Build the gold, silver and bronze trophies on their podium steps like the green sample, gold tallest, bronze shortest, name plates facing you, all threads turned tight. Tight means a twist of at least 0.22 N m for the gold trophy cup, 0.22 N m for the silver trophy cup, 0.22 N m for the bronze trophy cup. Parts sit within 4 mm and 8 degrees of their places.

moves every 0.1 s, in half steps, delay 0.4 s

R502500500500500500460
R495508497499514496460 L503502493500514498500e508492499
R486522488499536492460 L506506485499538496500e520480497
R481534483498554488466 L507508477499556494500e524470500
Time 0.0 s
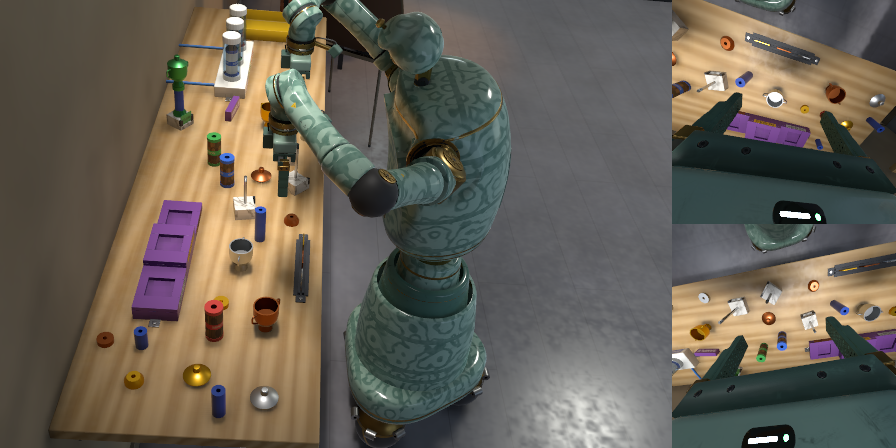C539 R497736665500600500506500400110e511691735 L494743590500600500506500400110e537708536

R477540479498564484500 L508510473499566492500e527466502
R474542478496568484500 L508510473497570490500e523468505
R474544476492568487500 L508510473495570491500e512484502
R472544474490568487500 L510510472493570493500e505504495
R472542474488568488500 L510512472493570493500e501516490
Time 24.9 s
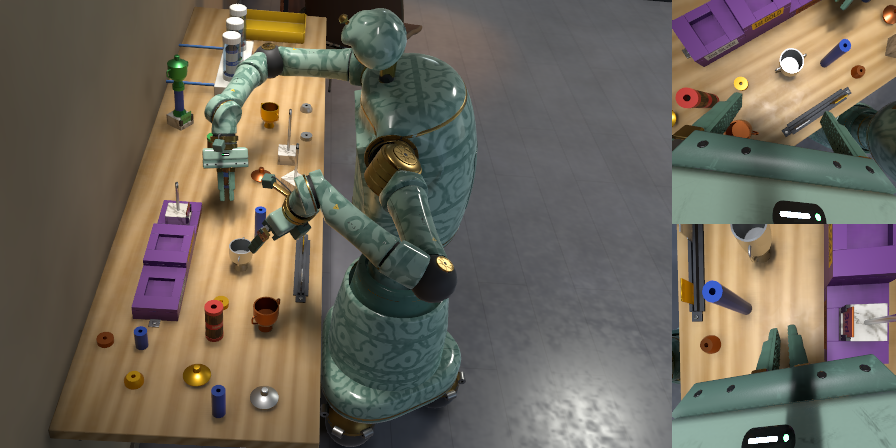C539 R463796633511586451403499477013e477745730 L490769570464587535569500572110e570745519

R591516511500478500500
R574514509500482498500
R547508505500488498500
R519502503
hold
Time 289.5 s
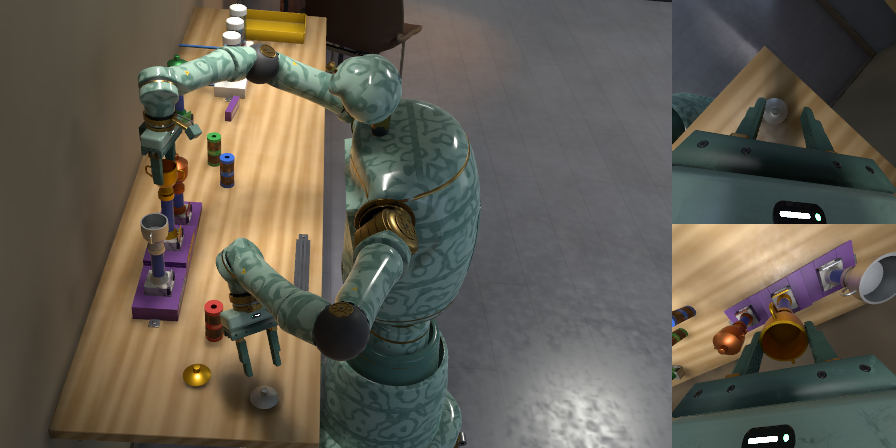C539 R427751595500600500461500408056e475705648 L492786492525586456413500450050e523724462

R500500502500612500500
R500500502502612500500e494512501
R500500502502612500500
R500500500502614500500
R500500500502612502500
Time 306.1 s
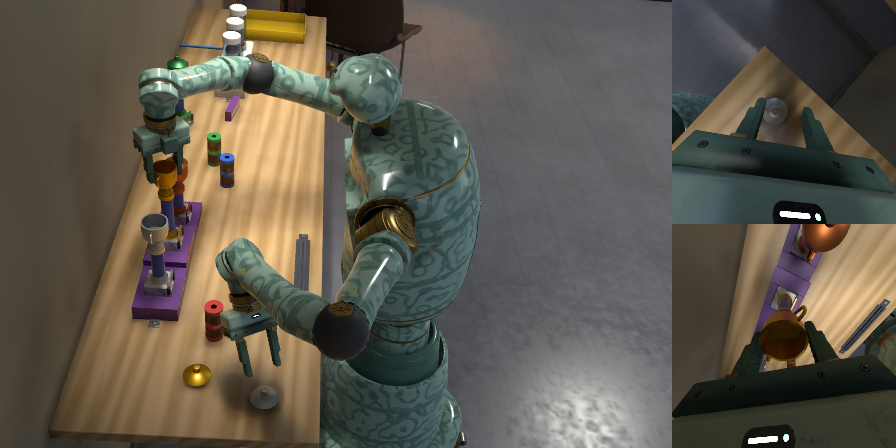C539 R427752595500600500591500541056e472713649 L492786492525586456413500450050e523723462

R502500500500612498500
R502500500500608498500
R502500500498574500500
R502500500498528500500
hold
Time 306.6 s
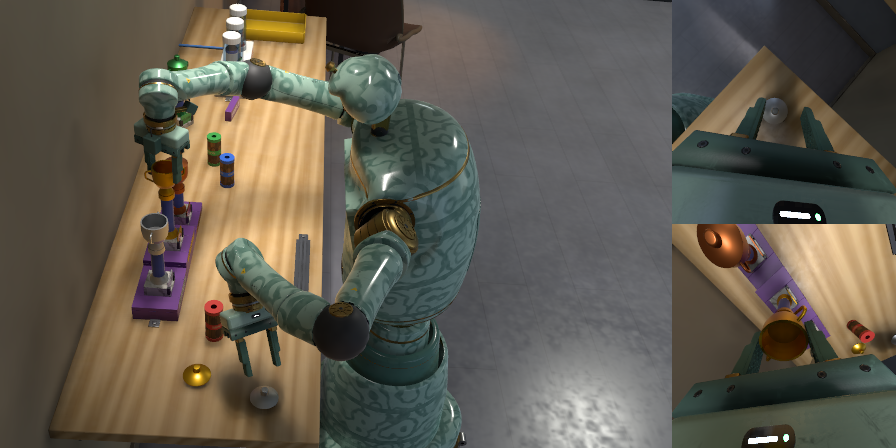C539 R427752595500600500579500439056e471717648 L492786492525586456413500450050e523724462

R502500500
R502500500498500500540
R502500500498500500540
R502500500500500500528
hold
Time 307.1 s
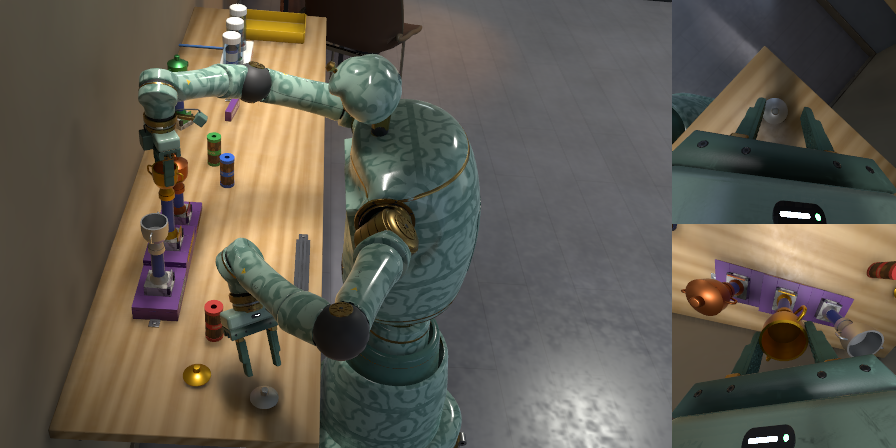C539 R427752596500600500546500411056e471718648 L492786492525586456413500450050e523724462

R500498500500496500500
R500498502498460500500
R502498502498416500500
R502498500500394500500
R502498500500388500500
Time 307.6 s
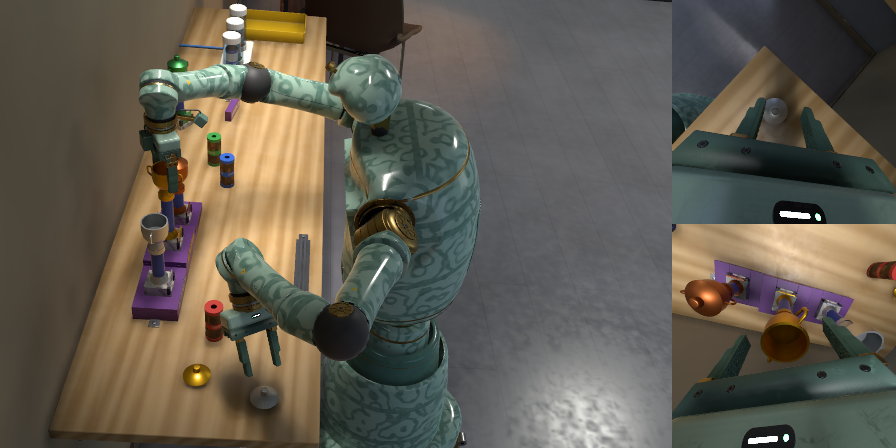C539 R427752595500600500546500411102e471718648 L492786492525586456413500450050e523724462

R502498500500388502500e502492502
R500500502498388502500
R500500502500388500500
R500498500500388500500
R502498500500388500500
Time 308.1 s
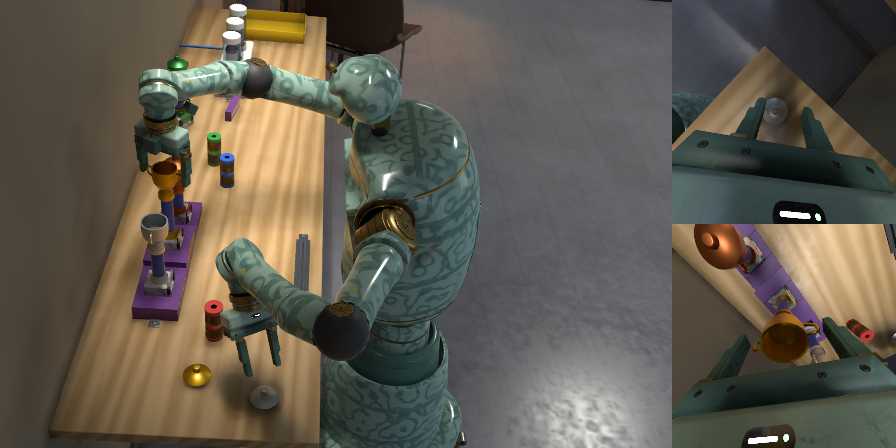C539 R427752595500600500597500476102e472715649 L492786492525586456413500450050e523724462

R502498500500388500500
R500498500498388500500
R502498500498388500500
R502500502498388502500
R500498502498388502500
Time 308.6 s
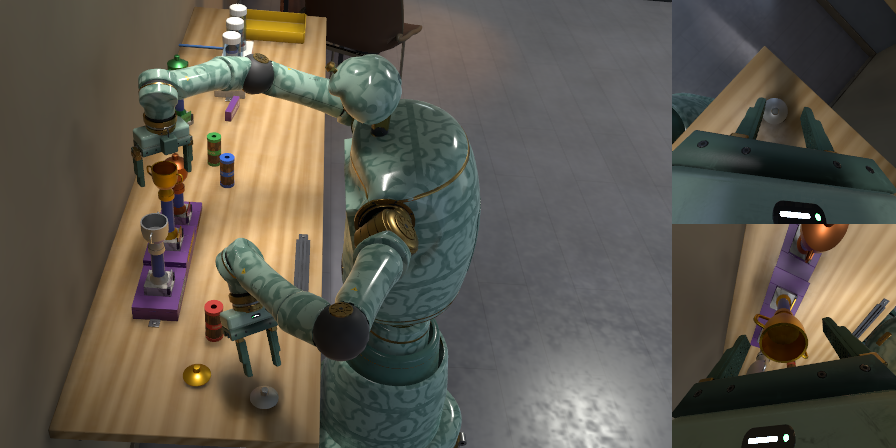C539 R427752596501600501567499575102e473711649 L492786492525586456413500450050e523724462

R500498502500388500500
R500498500500388500500e500496498
R500500500498388500500
R502500500498388500500
R502498500500388502500
